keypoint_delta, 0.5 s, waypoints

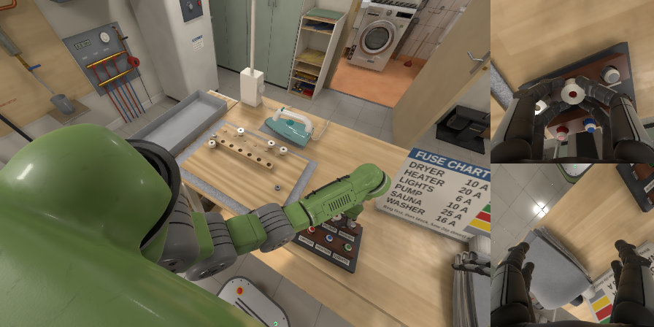R 591 561 24, 0 100 1, -29 -1 96, 126, tips 18 -74 147, 18 74 147, -18 74 147, -18 -74 147. L 343 705 284, -1 100 -1, 59 0 -80, 14, tips 22 11 143, 18 -19 146, -18 -8 143, -18 18 145. Base. Head 37 53. Camera 766, 0 80 61, 100 0 0

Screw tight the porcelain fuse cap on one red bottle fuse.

R500500500r500500500 L502495500515501482489500520t496515503i500492501m500481503r500509502 B500500500 E500500
